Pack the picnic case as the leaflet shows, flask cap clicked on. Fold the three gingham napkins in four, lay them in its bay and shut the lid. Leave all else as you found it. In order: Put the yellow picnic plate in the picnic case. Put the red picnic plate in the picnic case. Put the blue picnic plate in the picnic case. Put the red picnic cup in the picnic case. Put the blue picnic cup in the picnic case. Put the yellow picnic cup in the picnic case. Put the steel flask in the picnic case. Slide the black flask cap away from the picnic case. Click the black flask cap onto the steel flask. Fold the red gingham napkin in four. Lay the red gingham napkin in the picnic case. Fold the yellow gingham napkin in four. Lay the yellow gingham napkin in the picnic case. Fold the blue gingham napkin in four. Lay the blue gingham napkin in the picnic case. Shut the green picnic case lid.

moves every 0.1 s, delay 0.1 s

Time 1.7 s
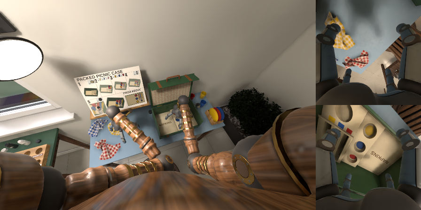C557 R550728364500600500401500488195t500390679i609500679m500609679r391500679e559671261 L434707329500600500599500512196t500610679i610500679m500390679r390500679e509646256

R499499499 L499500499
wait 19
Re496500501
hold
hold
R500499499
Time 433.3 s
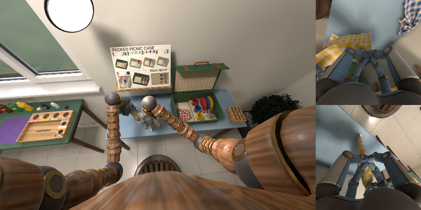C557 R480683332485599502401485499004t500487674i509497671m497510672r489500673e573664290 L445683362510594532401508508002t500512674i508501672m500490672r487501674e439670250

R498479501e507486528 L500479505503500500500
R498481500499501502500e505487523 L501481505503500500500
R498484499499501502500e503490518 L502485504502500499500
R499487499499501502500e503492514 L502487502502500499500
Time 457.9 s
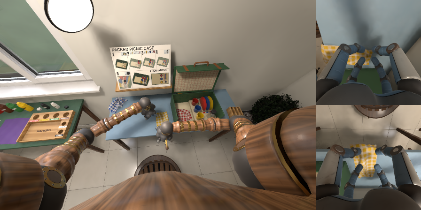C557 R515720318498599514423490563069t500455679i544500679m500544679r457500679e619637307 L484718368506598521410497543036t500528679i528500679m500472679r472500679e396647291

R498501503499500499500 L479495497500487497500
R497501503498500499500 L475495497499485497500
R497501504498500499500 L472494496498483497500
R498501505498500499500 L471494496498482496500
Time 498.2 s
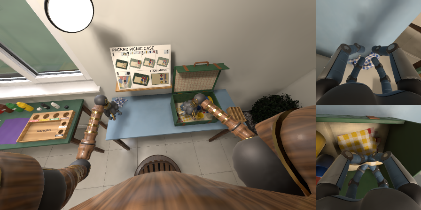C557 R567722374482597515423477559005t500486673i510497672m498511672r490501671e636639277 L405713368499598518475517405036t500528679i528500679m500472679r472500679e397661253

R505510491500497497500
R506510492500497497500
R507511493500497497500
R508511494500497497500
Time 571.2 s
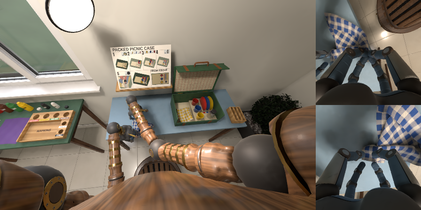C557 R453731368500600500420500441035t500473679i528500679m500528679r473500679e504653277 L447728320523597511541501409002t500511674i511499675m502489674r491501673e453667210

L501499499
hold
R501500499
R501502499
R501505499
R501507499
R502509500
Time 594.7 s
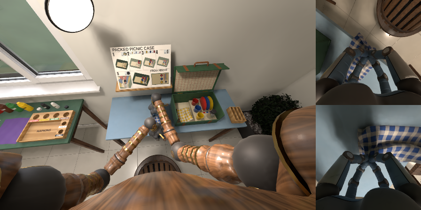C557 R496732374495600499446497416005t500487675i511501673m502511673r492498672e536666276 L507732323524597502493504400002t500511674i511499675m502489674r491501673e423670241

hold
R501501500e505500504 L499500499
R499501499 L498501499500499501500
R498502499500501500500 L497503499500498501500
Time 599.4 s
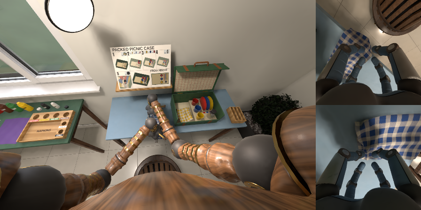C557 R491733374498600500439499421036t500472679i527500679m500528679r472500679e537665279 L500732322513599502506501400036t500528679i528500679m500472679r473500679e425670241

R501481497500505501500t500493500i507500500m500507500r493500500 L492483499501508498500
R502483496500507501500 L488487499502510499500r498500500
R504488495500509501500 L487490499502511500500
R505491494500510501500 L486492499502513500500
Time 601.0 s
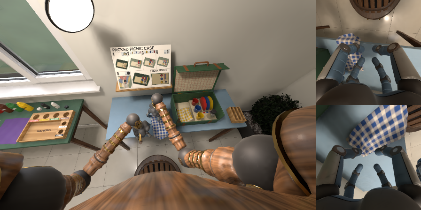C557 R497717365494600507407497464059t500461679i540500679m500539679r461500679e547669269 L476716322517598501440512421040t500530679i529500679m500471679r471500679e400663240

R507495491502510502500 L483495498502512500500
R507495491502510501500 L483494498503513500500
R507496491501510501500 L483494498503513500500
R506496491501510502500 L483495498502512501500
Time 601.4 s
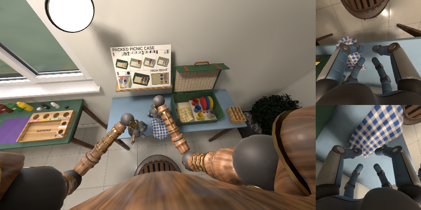C557 R500714361493599511402495481059t500461679i540500679m500539679r461500679e552670264 L468714321518598502424515436040t500530679i529500679m500471679r471500679e390659240

R506495491502510502500 L484495498502512501500
R506496491502509501500 L484495498502512500500
R506496492501508501500 L485495498502511500500e481488503
R506496494501507501500 L487496499502510500500e483489504
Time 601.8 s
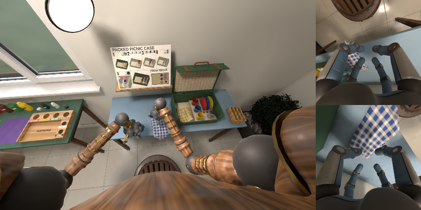C557 R502713358493599515400493496059t500461679i540500679m500539679r461500679e557671260 L460712321518598502414516452040t500530679i529500679m500471679r471500679e382654240

R505497495501506501500 L490497499501508500500e488491502
R504498495500505501500 L493497498501506500500
R503498496500504501500 L495498499501504501500
L497498499500503500500
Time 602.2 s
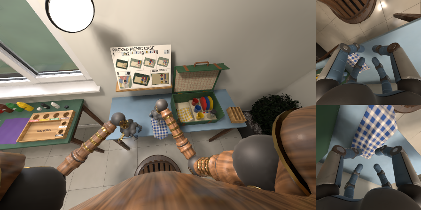C557 R504712356493598516400492504059t500461679i540500679m500539679r461500679e560671258 L456711321518598502409517462040t500530679i529500679m500471679r471500679e376650241

R502499499500501500500 L499499499500501500500
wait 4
L501499499
hold
L502499499
hold
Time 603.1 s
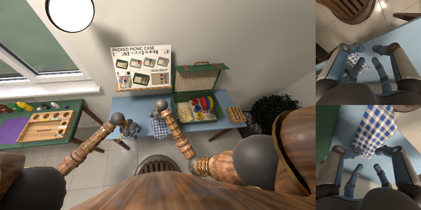C557 R504712356493598517401492506059t500461679i540500679m500539679r461500679e561671258 L455710321518598502408517464040t500530679i529500679m500471679r471500679e375649241

hold
R501500497501501501500t500499500i501500500m500501500r499500500
R502500496502502501500t500493500i506500500m500507500r493500500
R503500494502503502500t500490500i510500500m500510500r490500500
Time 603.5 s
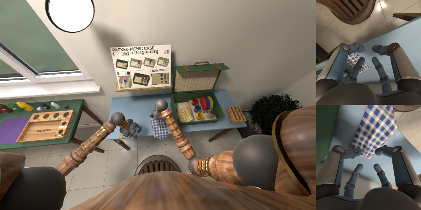C557 R504712355492598517401491507059t500460679i540500679m500539679r460500679e561671257 L455710320518598502408517464040t500530679i529500679m500471679r471500679e375649241

R503500493503503503500
R504501492504504503500m500505500
R505502490504505504500
R505501489505506505500
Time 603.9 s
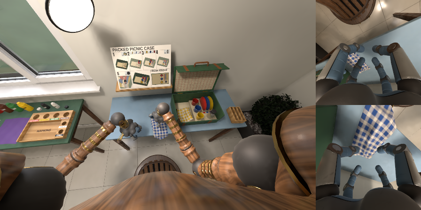C557 R505712353490597522401488511078t500451679i549500679m500549679r451500679e567671253 L455710320518598502408517464040t500530679i529500679m500471679r471500679e375649241

R506501488506507505500
R505502487506508505500
R505502487506508506500e527495483
R505502487506507506500
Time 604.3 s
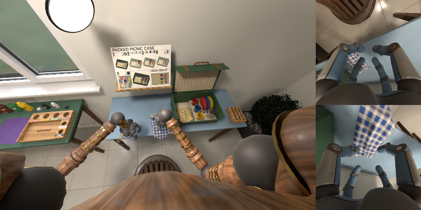C557 R507713349487594530404481519079t500451679i550500679m500549679r451500679e577670245 L455710321518598502408517464040t500530679i529500679m500471679r471500679e375649241

R506502487506507505500
R506502487506507505500
R504502487506506506500t500498500i502500500m500502500r498500500
R504504486507506506500t500492500i507500500m500508500r492500500
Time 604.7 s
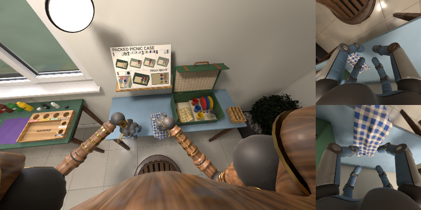C557 R509713343483589541409470529079t500450679i550500679m500550679r451500679e588667237 L455710321518598501408517464040t500530679i529500679m500471679r471500679e375649241

R504504485508506505500t500490500i510500500m500510500r490500500
R504504485509504505500i508500500
R503505484509504505500
R503505484509504505500
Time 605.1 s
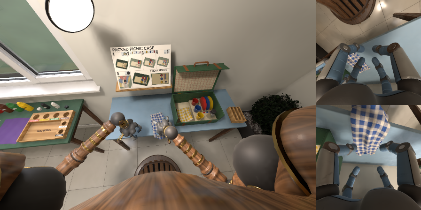C557 R510715338480582553415459532098t500441679i558500679m500558679r442500679e598662227 L455710321518598501408517464040t500530679i529500679m500471679r471500679e375650241

R503505484509504505500
R503505484509504505500
R503505484509503505500
R503506484509503505500e506488477
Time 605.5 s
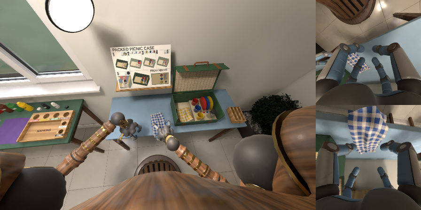C557 R511717332479573565420449531100t500440679i560500679m500560679r440500679e603656217 L455710321518598501408517464040t500530679i529500679m500471679r471500679e375650242

R503506484509504505500e500489475
R502506485510504504500e494490472
R502507484510504503500t500498500i502500500m500502500r498500500
R502508484510503502500t500492500i508500500m500508500r492500500
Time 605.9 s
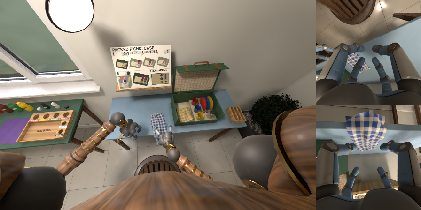C557 R512719326478561576426439528100t500440679i560500679m500560679r440500679e603652206 L455710321518598501408517464040t500530679i529500679m500471679r471500679e375650242

R501509485510503501500t500490500i510500500m500510500r490500500
R501510484510503500500
R500511484510503500500i504500500
R500511485510503499500
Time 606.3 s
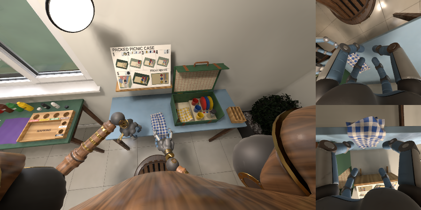C557 R512723320481551584428435523116t500432679i567500679m500567679r433500679e595648194 L455710321518598501408517464040t500530679i529500679m500471679r471500679e375650242

R501511485511503499500
R500511485511503499500
R500511487510503499500t500498500i503500500m500503500r497500500
R500513489510503500500
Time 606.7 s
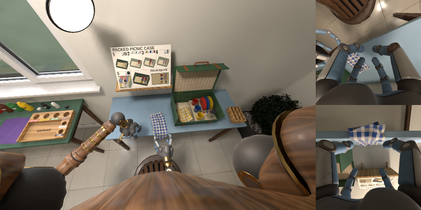C557 R512728313486535593428433515120t500430679i570500679m500570679r430500679e593649195 L455710321518598502408517464040t500530679i529500679m500471679r471500679e375650242

R501517491509503500500
R500522495508502500500
R500525499508501500500
R500524502506500500500
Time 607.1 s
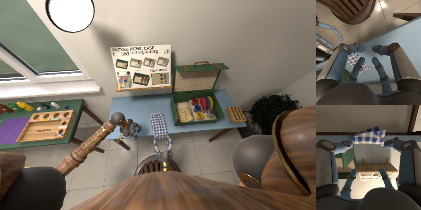C557 R512735309490522597428431508124t500428679i572500679m500572679r428500679e591655204 L455710321518598502408517464040t500530679i529500679m500471679r471500679e375650242

R500522503504500500500
R501519503504501501500
R501516502503501501500
R500512501502500500500
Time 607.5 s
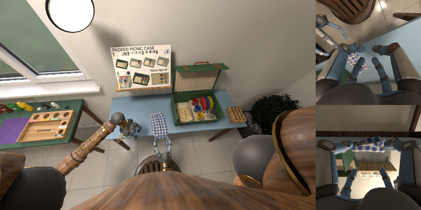C557 R512744310490514599428430502124t500428679i572500679m500572679r428500679e586661214 L455710321518598502408517464040t500530679i529500679m500471679r471500679e375650242

R501508500
R501504500500500500500
hold
hold
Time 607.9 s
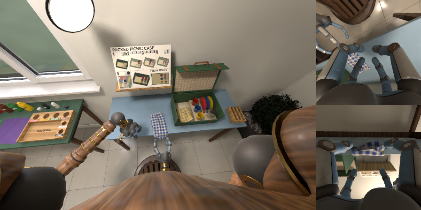C557 R512749311490510599429430500124t500428679i572500679m500572679r428500679e583663218 L455710321518598502408517464040t500530679i529500679m500471679r471500679e375650242

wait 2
R501500500t500494500i505500500m500505500r495500500
R500501501t500491500i509500500m500509500r491500500
R500501502
R500501503
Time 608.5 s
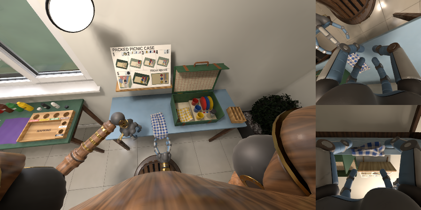C557 R512749311490511599428430500130t500425679i574500679m500575679r425500679e583663218 L455710321518598502408517464040t500530679i529500679m500471679r471500679e375650242

R500502504
R500502505
R500503506
R500503506
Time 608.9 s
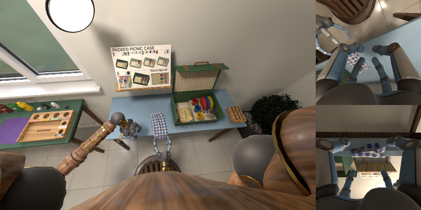C557 R512750313490510599428430500142t500420679i581500679m500581679r419500679e582664219 L455710321518598502408517464040t500530679i529500679m500471679r471500679e375650242

R500503507
R500502507e494501502
R500501507e495501502
R500501507e497502503
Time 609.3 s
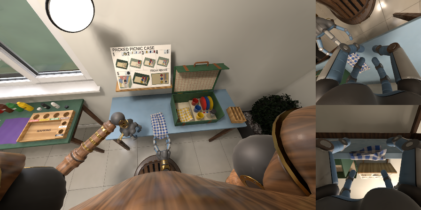C557 R511751316490510599428430500142t500420679i581500679m500581679r419500679e580665221 L455710321518598502408517464040t500530679i529500679m500471679r471500679e375649242

R500501508
R500500508
R500500507
R499500507
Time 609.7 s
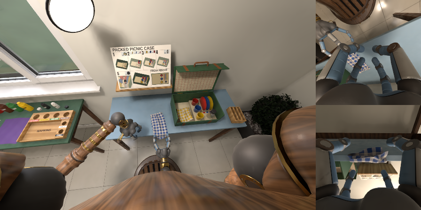C557 R511752321490510599428430500142t500420679i581500679m500581679r419500679e579666223 L455710321518598502408517464040t500530679i529500679m500471679r471500679e375650242

R499499507
R500499508
R500499508
R500499508
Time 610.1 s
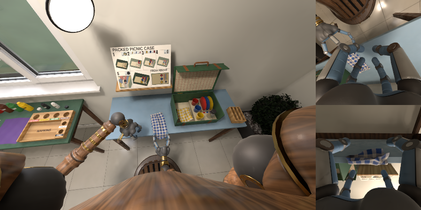C557 R511752324490511599428430500142t500420679i581500679m500581679r419500679e579666224 L455710321518598502408517464040t500530679i529500679m500471679r471500679e375650242

R500499508
R500499507t500504500i498500500m500498500r502500500
R500498506t500509500i492500500m500492500r508500500
R500497505t500512500i488500500m500489500r511500500
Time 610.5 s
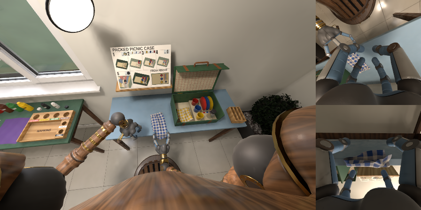C557 R510752328490511599428430500141t500420679i581500679m500581679r419500679e578667225 L455710321518598502408517464040t500530679i529500679m500471679r471500679e375650242

R500495503i488500500m500488500r511500500
R501494501t500509500i489500500m500488500r512500500
R501494500t500504499i494500499m500494499r506500499
R501494500t500515497i478500496m500479496r522500496
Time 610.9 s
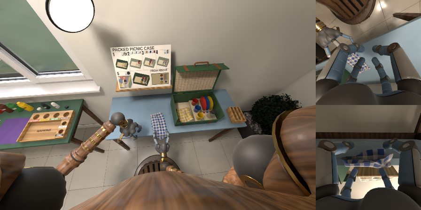C557 R510750330490511599428430500118t500432679i569500679m500569679r430500679e579666225 L455710321518598502408517464040t500530679i529500679m500471679r471500679e375650242

R501494500t500502500i498500500m500498500r502500500
R500494499t500510499i487500498m500486498r513500498
R500496499t500495502i508500502m500508502r492500502
R501498499t500496501r494500501
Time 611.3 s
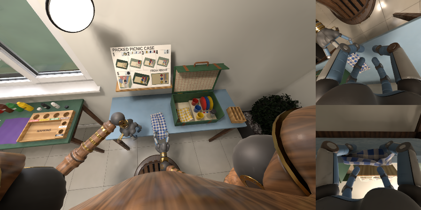C557 R510748330490511599428430500095t500441678i556500678m500556678r443500678e580666223 L455710321518598502408517464040t500530679i529500679m500471679r471500679e375650242

R501499499
hold
Rm500501500
hold
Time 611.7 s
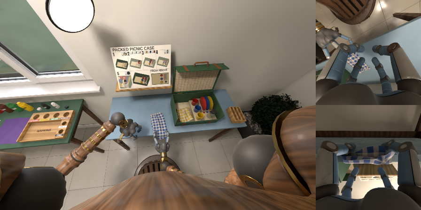C557 R510747330490511599428430500105t500438679i562500679m500562679r438500679e580666223 L455710321518598502408517464040t500530679i529500679m500471679r471500679e375650242

hold
R501500497t500503499i496500499m500496499r504500499
R501500495t500510498i486500497m500486497r514500497
R501500494t500521495i470500492m500470492r529500492
R501501495t500531490i458500484m500458484r542500484
R502501495t500526491i463501486m500465487r534500487
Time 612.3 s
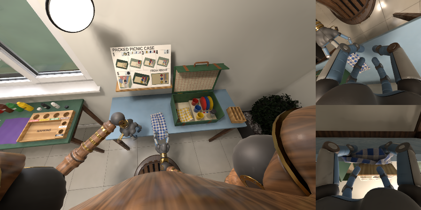C557 R510747328490511599428430500081t500449677i550499676m500549676r452500676e580665223 L455710321518598502408517464040t500530679i529500679m500471679r471500679e375650242

R501498496t500517495i478502493m500484496r516500496
R501496496t500505502i490504499m500503506r497500506
R501496495t500502502i494504500m500511508r490500509
R501497495t500498503i499504501m500514508r487500508
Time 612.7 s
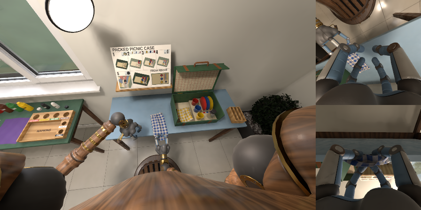C557 R510749326490511599428430501034t500466673i532495674m500519668r480500667e580665222 L455710321518598501408517464040t500530679i529500679m500471679r471500679e375649241

R502498495501500500500t500494503i506504503m500515507r485500507
R501499495t500490503i512504504m500518506r482500506
R501500495t500493502i509504503m500511504r488500504
R501501496t500497501i506503502
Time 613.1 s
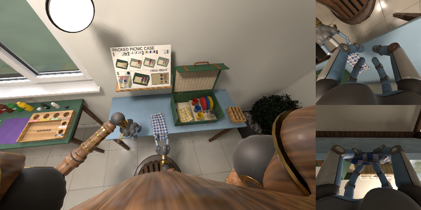C557 R511748325490510599428430500053t500462677i536496677m500535676r466500676e581665222 L455710321518598502408517464040t500530679i529500679m500471679r471500679e375649242

R501501496t500502500i499502500m500498500r501500500
R501501496t500504499i493501498m500494498r507500498
R501500496t500512496i481500493m500481493r519500493
R501499497t500522491i468500485m500468485r532500485
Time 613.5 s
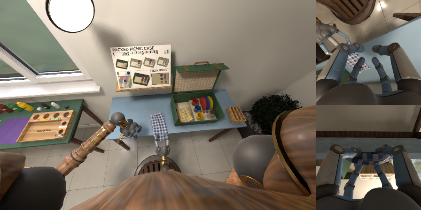C557 R511748323490510599428430500063t500458678i541500678m500541678r459500679e581665222 L455710321518598501408517464040t500530679i529500679m500471679r471500679e375650242

R501498498t500528486i462500478m500462478r538500478
Rt500522489i471500483m500472483r529500483
R501498499t500511495i485501493m501485493r514500493
R501498498t500506499i489502497m502489497r509501498
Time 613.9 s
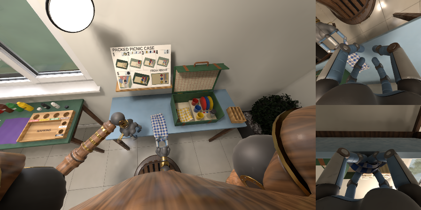C557 R511748322490510599428430500008t500484668i511498665m498511665r491499664e581665221 L455710321518598502408517464040t500530679i529500679m500471679r471500679e375650242

R501498498t500508497i486502493m502486493r512501495
R501498498t500509496i485503492m502485492r513501494
R501498498t500512494i482503489m502483489r515501491
R501498498r516501491
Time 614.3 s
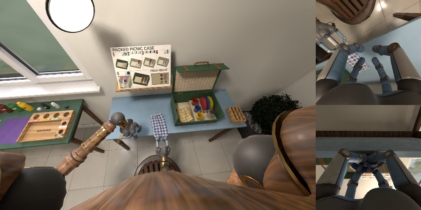C557 R511747322490510599428430500009t500483671i512497668m498511669r491499667e582664221 L455710321518598502408517464040t500530679i529500679m500471679r471500679e375650242

R501498498t500514492i480503487m502480487r518501489
Rt500516491i478502485m502478485r520501487
R501498498t500516490i477502484m502477484r521501485
Rt500517489i476502483m502476483r522501484
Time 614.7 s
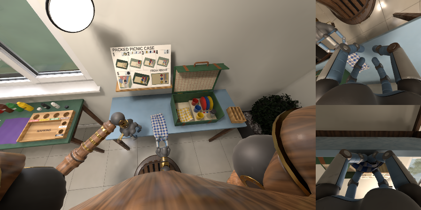C557 R511747321490510599428430500008t500484672i511498670m498511670r491499669e582664220 L455710321518598502408517464040t500530679i529500679m500471679r471500679e375650242

R501499498t500517489i475502483r523500484
Ri475502482m502475482
Rt500518489
R501499498t500518488i475502481m503474481r524501483
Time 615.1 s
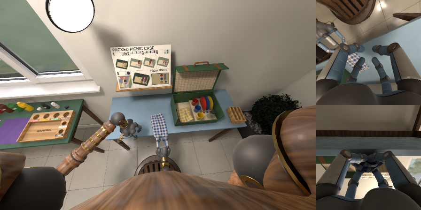C557 R511746321490510599428430500007t500484673i511498671m497511671r491499670e583664220 L455710321518598502408517464040t500530679i529500679m500471679r471500679e375650242

Rt500518488i474503481
R501499498t500518488r525500482e498499496
Rm501474480
R500498498m501473480
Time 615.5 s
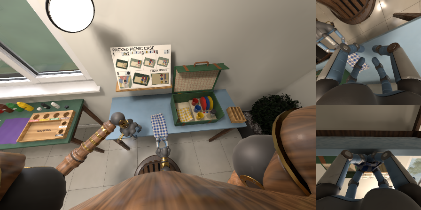C557 R511746321490510599428430500005t500486673i509495671m499511671r491500670e582664219 L455710321518598501408517464040t500530679i529500679m500471679r471500679e375650242

Rr526500481
Rt500518487i474505480
R501500499t500519487
hold
R501499499r526500480
Rm501472479
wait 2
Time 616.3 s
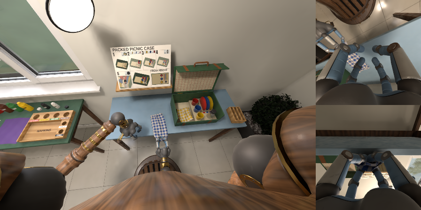C557 R511746320490510599428430500005t500486673i510495671m499511672r491500671e582664218 L455710321518598502408517464040t500530679i529500679m500471679r471500679e375650242

hold
R501497499i473505479
R501494500
R500492500499500500500
R500489500
R501486500499500500500
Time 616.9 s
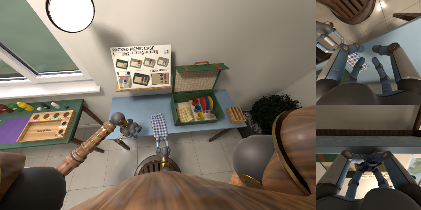C557 R511744320490511599428430501005t500486673i510495671m499511672r491500671e583663217 L455710321518598501408517464040t500530679i529500679m500471679r471500679e375650242

R501484501499500500500
R501481502499500500500
R501479503499500500500
R500478504498500500500
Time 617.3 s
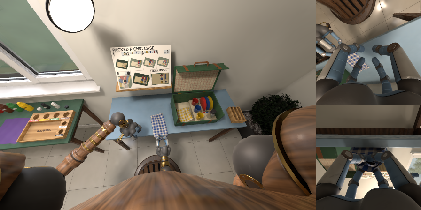C557 R511737321490513599428430502005t500486673i510495671m499511672r491500671e587660212 L455710321518598502408517464040t500530679i529500679m500471679r471500679e375650242

R500478504
R500478505
R500479507500500500500e501495489
R499480509
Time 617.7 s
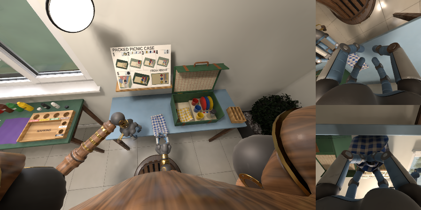C557 R511727324490516598428431504005t500486673i510496672m499511672r491500671e589658207 L455710321518598502408517464040t500530679i529500679m500471679r471500679e375650242

R500480508500500500500
R500480508499500500500
R500480509
R500479509
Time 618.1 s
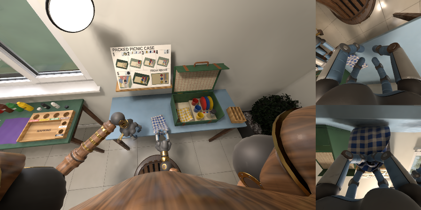C557 R510720327490517598428431505005t500486673i510496672m499511672r491501671e589656203 L455710321518598502408517464040t500530679i529500679m500471679r471500679e375650242

R500479509
R500479508500499500500
R500479508
R500479507499500500500e493496490
